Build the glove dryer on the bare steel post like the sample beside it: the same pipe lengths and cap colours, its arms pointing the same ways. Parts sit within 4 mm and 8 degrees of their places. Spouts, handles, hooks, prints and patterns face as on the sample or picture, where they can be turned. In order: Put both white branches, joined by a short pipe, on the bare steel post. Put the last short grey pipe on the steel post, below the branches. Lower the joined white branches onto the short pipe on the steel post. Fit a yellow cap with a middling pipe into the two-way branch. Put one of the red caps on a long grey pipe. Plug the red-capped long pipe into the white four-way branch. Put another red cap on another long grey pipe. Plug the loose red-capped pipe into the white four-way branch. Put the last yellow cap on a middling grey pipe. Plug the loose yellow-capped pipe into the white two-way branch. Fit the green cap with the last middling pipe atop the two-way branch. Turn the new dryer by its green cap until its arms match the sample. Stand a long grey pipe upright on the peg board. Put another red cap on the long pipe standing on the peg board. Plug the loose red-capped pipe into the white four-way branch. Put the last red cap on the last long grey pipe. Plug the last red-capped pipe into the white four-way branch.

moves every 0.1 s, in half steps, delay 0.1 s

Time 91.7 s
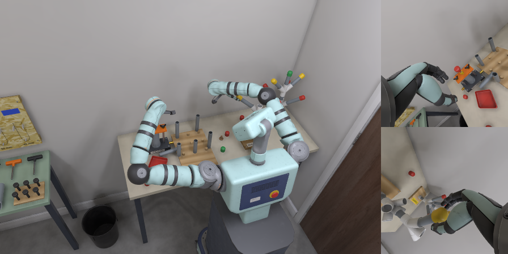C546 R578772576585550483510517598046t513510604i520568605m506569605e603728526 L464751502500600500531500405041t513488605i520434605m505434605e456741415

Rt500504500i500497500m500497500
Rt500510500i500491500m500491500
Rt500513500i500488500m500488500
Rt500512500i500488500m500488500
Rt500505500i500497500m500495500
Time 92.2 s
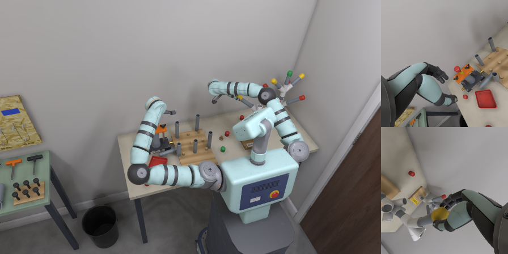C546 R578772576585550483510517598028t513519604i520560606m506560605e603728526 L464751502500600500531500405041t513488605i520434605m505434605e456741415

Rt501504499i499498499m500499499
Rt501513496i499495498m499496497
Rt502519494i499491497m499492496
hold
Rt502518494i499488497m500490497
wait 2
R506492499499502506500
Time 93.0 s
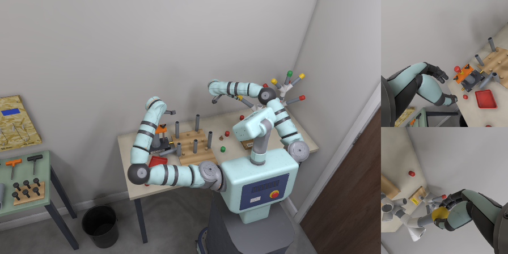C546 R578772576585550483510517598023t512522604i521558605m505558605e603728527 L464751502500600500531500405041t513488605i520434605m505434605e456741415

R510486500500502512500
R514482501501504516500
R516478501502506519500t501513497i498493498m500494498
R518478502502506521500
R518480502500506520500t501515496i498492498m500493498
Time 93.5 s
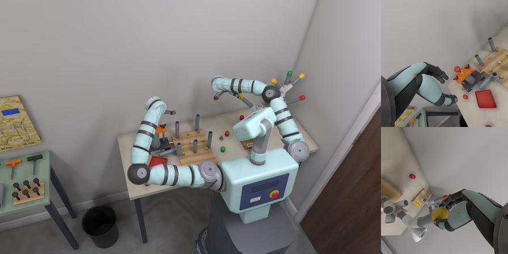C546 R580769576578560480511518598023t513521604i521557605m505557605e608725527 L464751502500600500531500405041t513488605i520434605m505434605e456741415

R514484501500504518500t502517495i498491498
R512486500501504515500t502518495i498490498m500492498
R508490500t502519494i498489497m500491497
Rt501519494
hold
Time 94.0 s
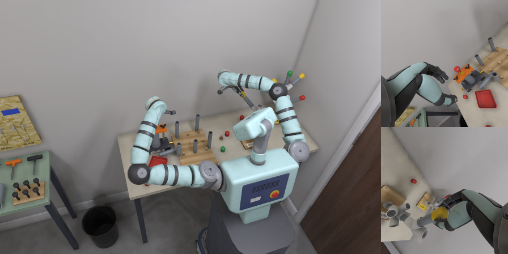C546 R583766577568570478512519597024t513521604i520558605m506557605e616722528 L464751502500600500531500405041t513488605i520434605m505434605e456741415

hold
Rt502528489i498485495m499487495
R506496499500502502500t503533486i498482494m499485493
R511498498499502504500t503534485i498481494m499483493
R513502498497502504500t504534485
R513506496
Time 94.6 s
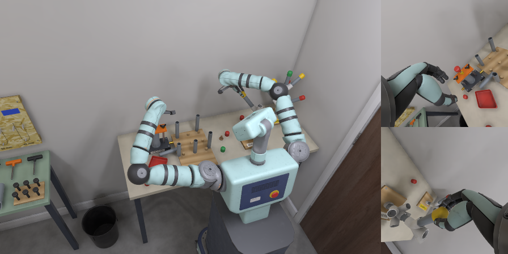C546 R583766577567571477513519597022t513522604i521556605m505557605e616721528 L464751502500600500531500405041t513488605i520434605m505434605e456741415

R515508495
R519510496
hold
hold
hold
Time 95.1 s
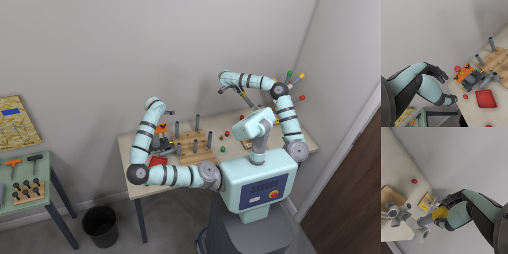C546 R584767577566571477513520597022t512522604i521556605m505557605e618721528 L463751501500600500531500405041t513488605i520434605m505434605e456740415

hold
R515508495t505537482i496480492m500482492
R517510495t505537481i496479492m500481491
R522514494
R522514494t506538481m498481492
R521514496
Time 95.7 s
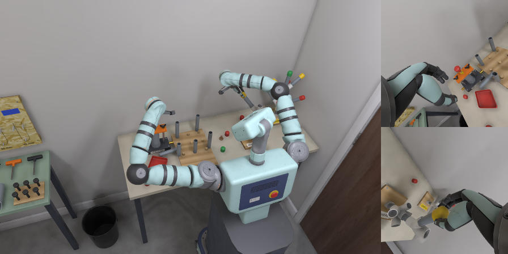C546 R584768577566571477513519597021t511522604i524555605m508557605e619721528 L463751501500600500531500405041t513488605i520434605m505434605e456741415

Rt508536482i493481493m497481492
Rt508535483i493482493
hold
hold
R515508495t508536482i498479492m497482492
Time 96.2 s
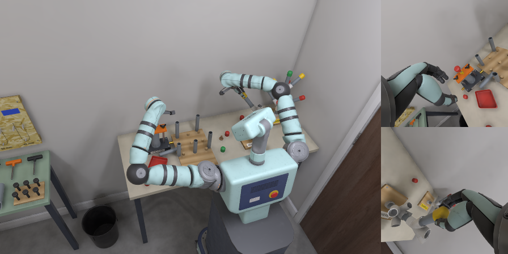C546 R585769577566571477513519597022t511522604i520557605m507557605e620721529 L463751502500600500531500405041t513488605i520434605m505434605e456741415

R516510493t508538481i498478492m497481492
R518514493
R520514494
R522514494
R522514494
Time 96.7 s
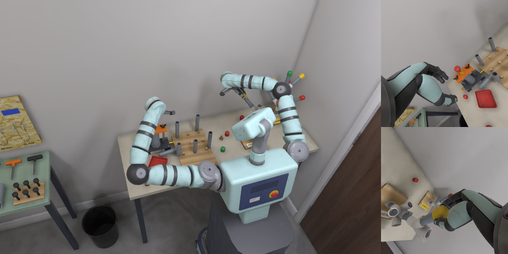C546 R586769576566571477513519597022t513522604i518557605m506556604e621721529 L463751501500600500531500405041t513488605i520434605m505434605e456741415

R519514496
Rt503538481i499478492
R506496499500500500500
R504498501
R506500499
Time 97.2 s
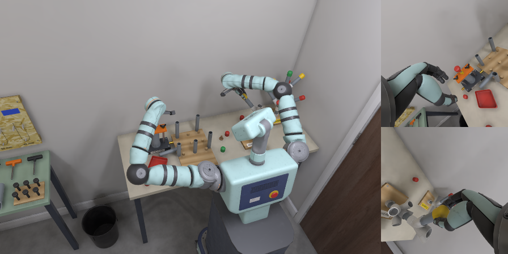C546 R587770576566571477513519597022t514522604i518557605m506556604e622721529 L464751501500600500531500405041t513488605i520434605m505434605e456741415

hold
hold
hold
R506502499t503534485i499481493m499485493
R506504499t501515496i500492498m499493498
R507502497t500499500i500501500m500501500
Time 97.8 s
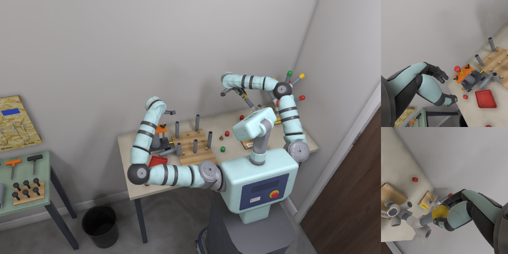C546 R587770576566571477513519597022t514522604i519557605m506555604e621721529 L464751502500600500531500405041t513488605i520434605m505434605e456741415

Rt500499500
R504500499t500499500i499502500m500502500
R502496500t500499500i499502500m500502500
R493486503t500496500i499504500m500505500
R481476504t499492500i500508500m500509501
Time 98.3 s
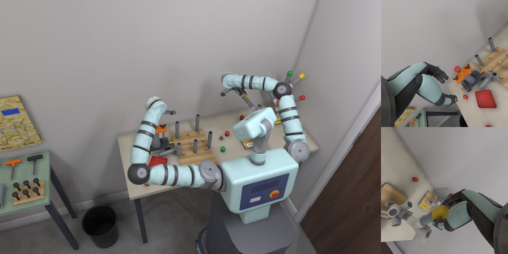C546 R587770576566571477513519597027t514519604i518560606m506558605e621721529 L464751502500600500531500405041t513488605i520434605m505434605e456741415

R473470513t499494500i501506500m500507501
R473472525i502503500m500504500
R480490547t499500500
R491512566500500502500
R502530580498496510500
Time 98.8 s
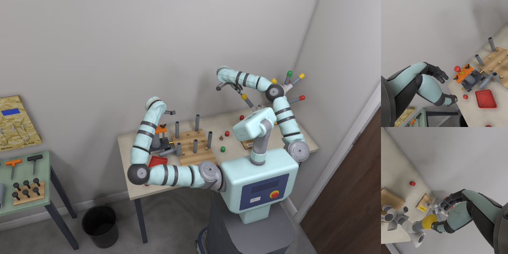C546 R580765583566571477513520597041t513512604i520566606m506565605e611726529 L464751501500600500531500405041t513488605i520434605m505434605e456741415

R516540585498490518500
R535546580499486524500
R553550570501484527500
R564556556500484529500
R569562544500484529500
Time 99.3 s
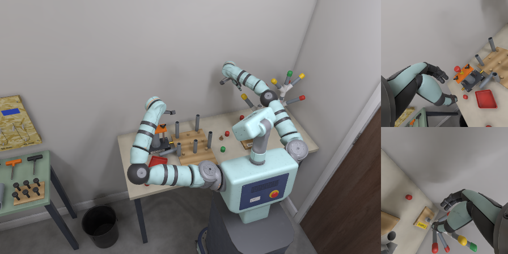C546 R585776605555581480501523597040t513513604i520566606m506565605e612740536 L464751502500600500531500405041t513488605i520434605m505434605e456741415

R561574532500484529500
R546584523500482529500
R535590517502482529500e579534512
R528594512503482527500
R523598507503482527500
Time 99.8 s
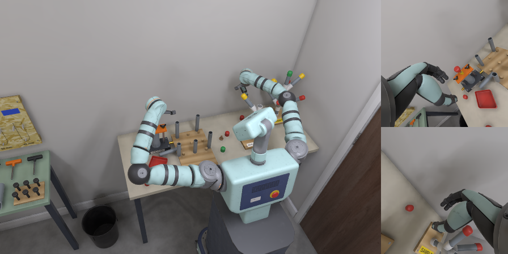C546 R598798614535593487480521596040t513513604i520566606m506565605e638746542 L464751502500600500531500405041t513488605i520434605m505434605e456741415

R520600504505482527500
R516600503505482527500
R512598500505482527500
R508594500505484525500
R506586499506484522500
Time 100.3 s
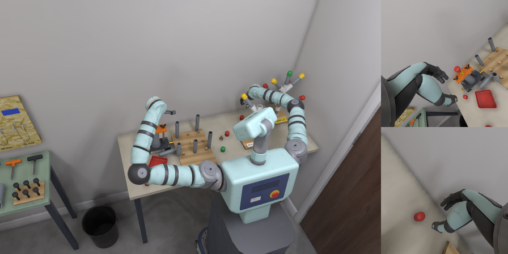C546 R602826616513599495460510591040t513513604i520566606m506565605e654762543 L464751502500600500531500405041t513488605i520434605m505434605e456741415

R505566497505488515500
R503542496504494511500
R500518498
hold
hold
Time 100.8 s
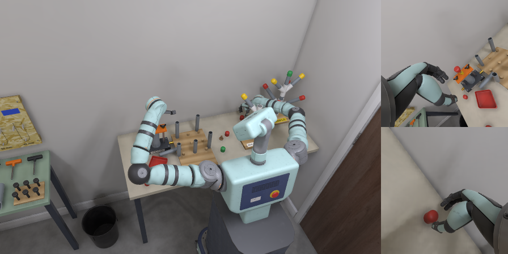C546 R602842616500600499451501587040t513513604i520566606m506565605e657773542 L464751502500600500531500405041t513488605i520434605m505434605e456741415

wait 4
R498496498
hold
hold
hold
R501508496e491502502
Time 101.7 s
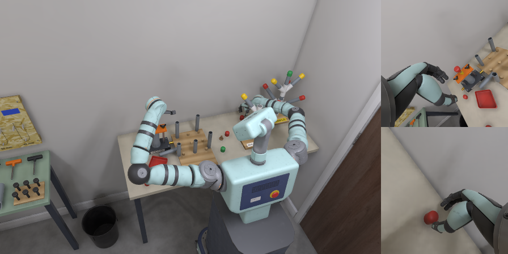C546 R602842616500600499451501587040t513513604i520566606m506565605e657773542 L464751502500600500531500405041t513488605i520434605m505434605e456741415

R500518498
R498526500
R498530498t500503500i500496499m500498500
R501526496502500500500t500504500i500497500m500499500
R501518496t501510498i500494499m500496499
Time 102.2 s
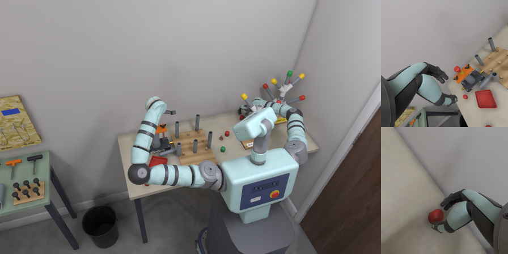C546 R602848616500600499451501587039t513513604i520566606m506565605e655776542 L464751502500600500531500405041t513488605i520434605m505434605e456741415

R501510496t500502500i500499500m500499500
Rt500508499i500496500m500496500
R502496498t499496501i500501500m500500501
Rt500500501i500498500m500498500
Rt500497500i500495500m500494500
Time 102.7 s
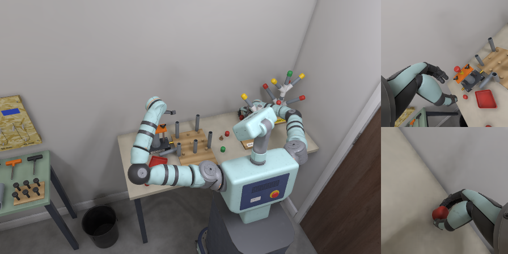C546 R602851616500600500451500587028t513521604i520561605m506562605e654778542 L464751502500600500531500405041t513488605i520434605m505434605e456741415

Rt500499500i500496500m500490500
Ri500495500m500496500
Ri500495500m500501500
Ri500495500
Rt500505499i500499499m500497499
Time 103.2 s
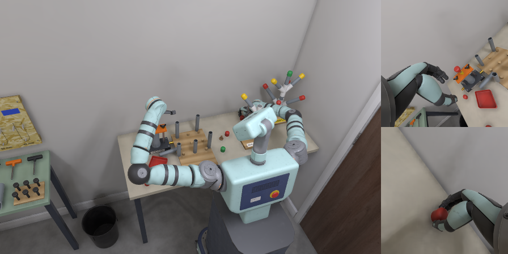C546 R602851616500600500451500587027t513516605i520556605m506557605e654778542 L464751502500600500531500405041t513488605i520434605m505434605e456741415

Rt501514497i499496498m499492498
Rt502521495i498493498m499489497
Rt502518496
Rt501513497i499494498m500493498
Ri499493498
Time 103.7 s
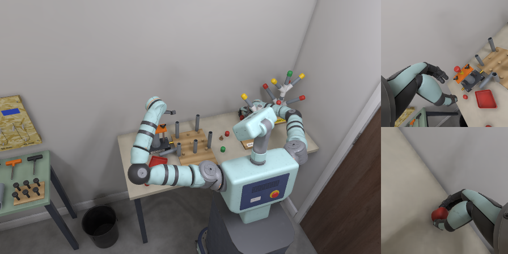C546 R602851616500600500451500587023t513519604i520556605m505555605e654778542 L464751502500600500531500405041t513488605i520434605m505434605e456741415

hold
hold
R500478498500498500500
R500456498500494500500
R499428496500486500500
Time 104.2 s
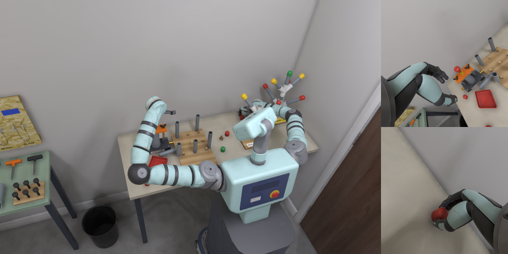C546 R602850617500600500451500587024t513519604i520555605m505555605e655777542 L464751502500600500531500405041t513488605i520434605m505434605e456741415

R497404495500478500500
R493392493500474502500t501514497
R492388490498472502500t501516496i499492498m500492497
R486388487498472500500t501518495i499491497m500491496e500458498
R481390484500472500500t501519495m500490496e494458501
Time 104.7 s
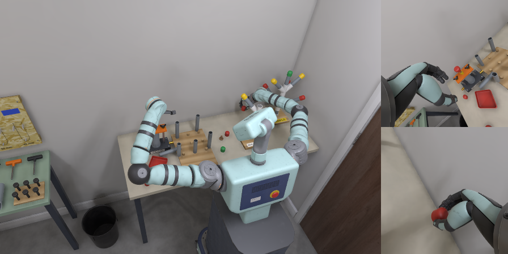C546 R600825615500600500434500576024t513519604i520555605m505555605e660767541 L464751502500600500531500405041t513488605i520434605m505434605e456741415

R471392480500472502500e485462503
R464396475498472502500
R453402468498472502500
R445412460500470500500
R432428454500470500500t501516496i499493498m499492497
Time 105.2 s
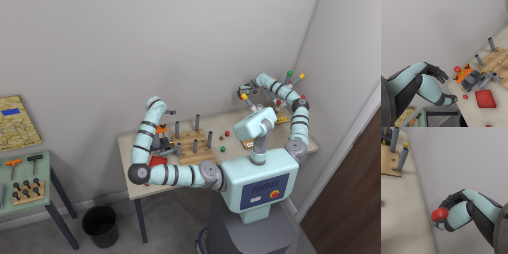C546 R591797610499600499417500555023t512519604i520555605m506555605e657756541 L464751502500600500531500405041t513488605i520434605m505434605e456741415

R423442448498474502500t501514496i499494498m499493497
R416462441498476502500t501513497i499495499
R415478434500480500500e460488504
R421494427500490500500e471482500
R426508420t501514497i499493498
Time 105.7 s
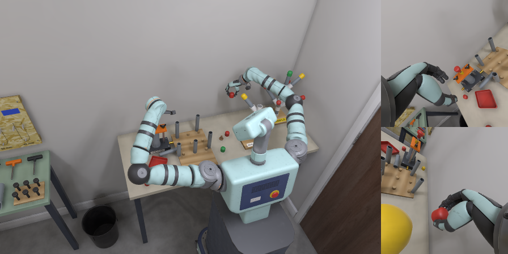C546 R569784595500600499406500534023t512519604i520555605m505555605e647751542 L464751502500600500531500405041t513488605i520434605m505434605e456741415

R437522416t502516496i499492498m500492497
R446534412t502519495i499491497m500491496
R454540411500498502500
R459546410
R461548411
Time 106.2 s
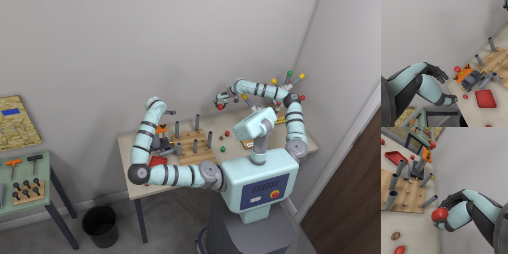C546 R552791572499600499405500532023t512519604i521554605m505555605e644749542 L464751502500600500531500405041t513488605i520434605m505434605e456740415

R463548411
R466550414
R469548422e463506503
R480538449e471508502
R491526474e483512503
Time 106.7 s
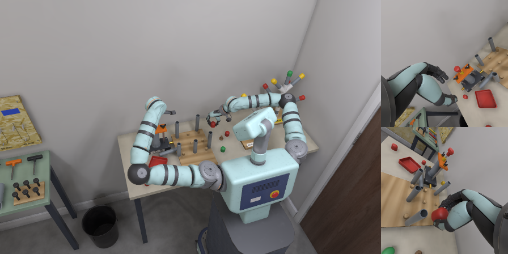C546 R541806549499600499405500532023t512519604i521554605m505555605e637749543 L464751502500600500531500405041t513488605i520434605m505434605e456740415

R498514487t501517496i498493498m500492497e489510502
R501506494t501514497i498495499m500494498
hold
hold
Rt501513497
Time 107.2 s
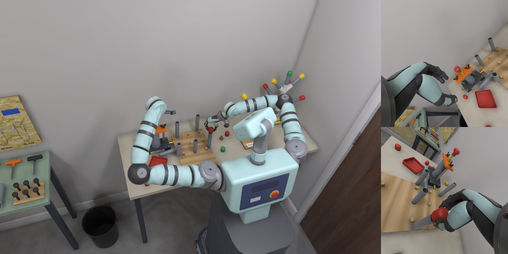C546 R539810545499600498405500532024t512519604i520555605m505555605e634751543 L464751502500600500531500405041t513488605i520434605m505434605e456741415

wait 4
R504498499
hold
hold
hold
R504500501
R504504501500500502500
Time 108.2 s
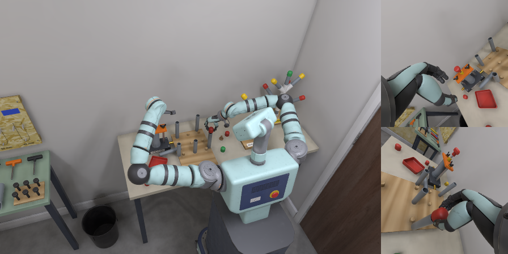C546 R539810546499600498405500532024t512519604i520555605m505555605e635751543 L464751502500600500531500405041t513488605i520434605m505434605e456741415

R502508500
R502510498
R502512498
R502512498
R502506498
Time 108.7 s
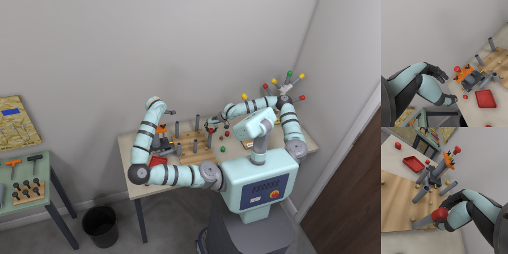C546 R539814546498600498405499532024t512519604i520555605m505555605e635753544 L464751502500600500531500405041t513488605i520434605m505434605e456741415

Rt500514497i499493498
Rt501516496i499492497m500492497
Rt501518495i499491497m500491496
Rt502523493i499488496m500488495
R502504498t504535485i498483493m500483492
R502508498t504538483i497481492m499482491
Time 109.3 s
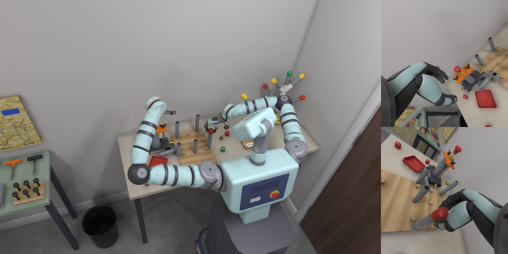C546 R539814546498600498405499532023t512519604i520555605m505555605e635754544 L464751502500600500531500405041t513488605i520434605m505434605e456741415

R504510499t504539482i497480492m499480491
R504512499
R502514498m503480490
R502516498
R504518501t505536483
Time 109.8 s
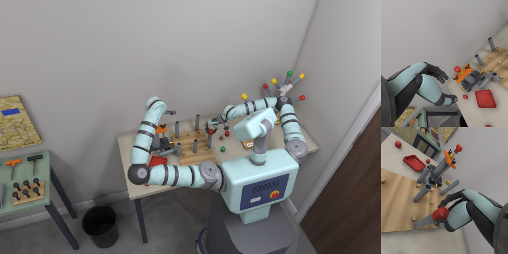C546 R539816546498600498405499532019t511521604i523553604m499552604e634755544 L464751501500600500531500405041t513488605i520434605m505434605e456741415

R504518501
R504516499t504532487i494483494m505484492
R504516499i494483493
R504518501
R504516499500500500500t504531488i496482493m499485494
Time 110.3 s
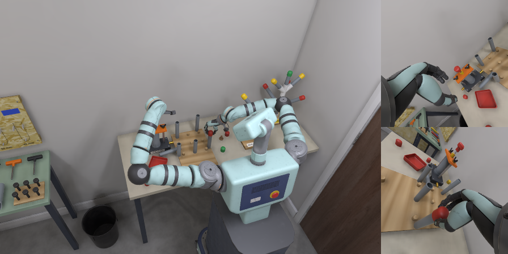C546 R539819546498600498405499532021t511520604i522554605m506554605e634757544 L464751501500600500531500405041t513488605i520434605m505434605e456741415

R504514499t505529489i496485494m497488495
Rt507530489
Rt508530489i497484494m498487495
Rt508532488i498483494m499485494
R504506501t508529490i498485495m499487495
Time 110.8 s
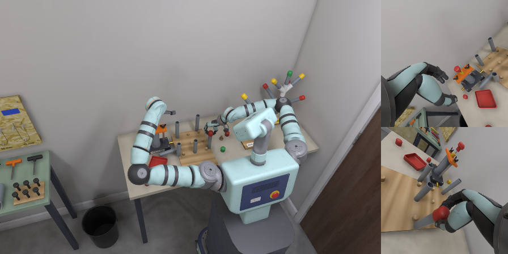C546 R539819546498600499405498532022t509520604i520554605m506554604e634758544 L464751501500600500531500405041t513488605i520434605m505434605e456741415

R504500501t506523493i498488496m499490496
Rt502509499i499495499m499496499
R502500498t499500500i501500500m499500500
Rt499499500i500501500m500501500
Rt499499500i500502500m500502500
R504500499t500499500i500502500m500503500
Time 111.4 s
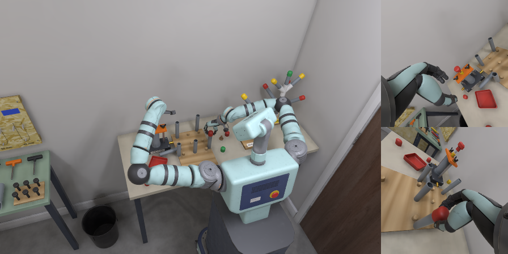C546 R539819546498600498405499532025t510517604i520556605m506555605e634757544 L464751502500600500531500405041t513488605i520434605m505434605e456741415

Rt500496499i500505500m500506500
Rt502494500i500509500m500510500
Rt502496500i500507500
Rt503499500m499505500
Rt502501500
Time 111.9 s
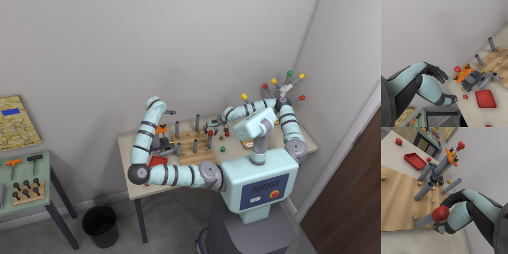C546 R539819546498600498405499532039t511512604i520564605m506564605e634757544 L464751502500600500531500405041t513488605i520434605m505434605e456741415

Ri500501500
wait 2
R505496497502500498500
R505492495
R505490495502500498500
R505488495t500503500i500497500m500498500
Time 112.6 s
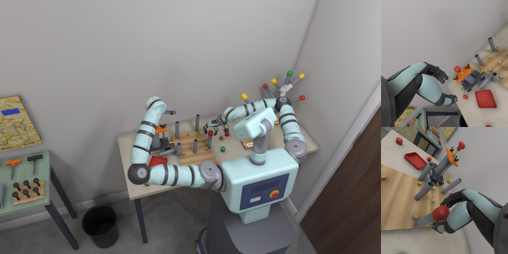C546 R540819546499600499405499532040t512513604i520565605m505565605e634757544 L464751502500600500531500405041t513488605i520434605m505434605e456741415

R503488496t500504500i500498500m500499500
Rt501510499i500495499m500496499
Rt500501500i500499500m500500501
R502496498t501507499i500496499m500496499
Rt500499501i500500501m500499501
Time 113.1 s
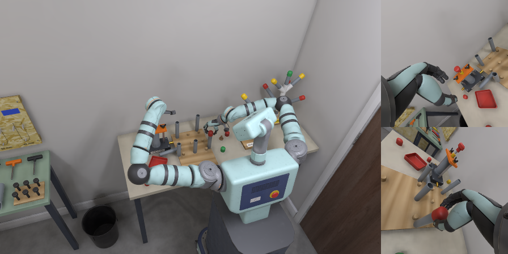C546 R540817545499600500405499532030t513519604i520562605m505563604e634755544 L464751502500600500531500405041t513488605i520434605m505434605e456741415

Rt500505500i500494500m500493500
Rt500498501i500498501m500493501
Rt500507499i500497499m500497499
Rt501515496i499495499m500496498
Rt502521494i499492498m500495497
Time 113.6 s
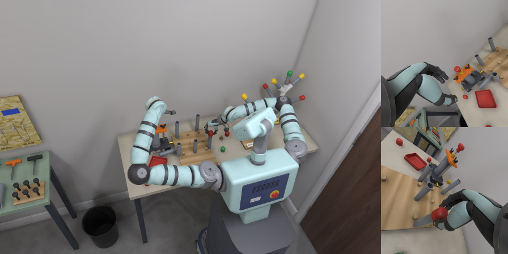C546 R540817545499600500405499532026t513519605i520559605m505558606e634755544 L464751502500600500531500405041t513488605i520434605m505434605e456741415

Rm500493497
Rt501518494i499489497m500491497
hold
hold
hold
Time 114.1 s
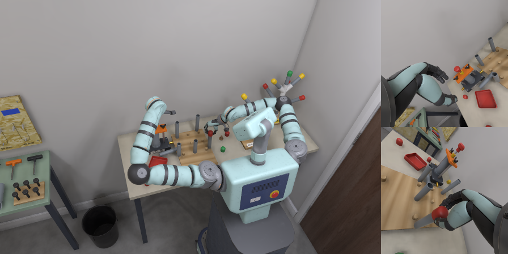C546 R540817545499600500405499532023t513523604i520559605m505559605e634755544 L464751502500600500531500405041t513488605i520434605m505434605e456741415

hold
R502480498
R502460498500502500500
R504442501500510502500
R506430501497518505500
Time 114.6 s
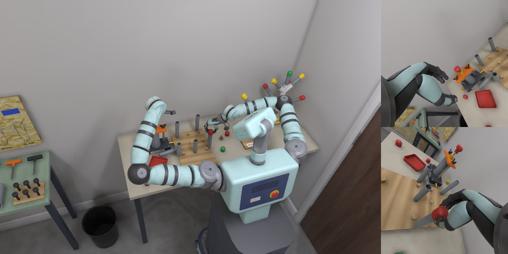C546 R540813545499600500405500533023t512523604i520559605m505559605e635753544 L464751502500600500531500405041t513488605i520434605m505434605e456741415

R511420508494526509500
R515416517494534511500t503518495
R523418527494536509500e526450483
R528422534492536509500e526456483
R532430543490536510500e530464483
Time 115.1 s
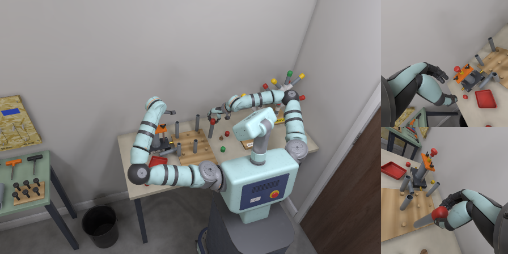C546 R543793549491600496417495556023t513523604i520559605m505558605e640740540 L464751502500600500531500405041t513488605i520434605m505434605e456741415

R537438550490536510500e533476486
R542444557490534508500
R545452560490534508500
R548458565490536508500
R550464567488536508500
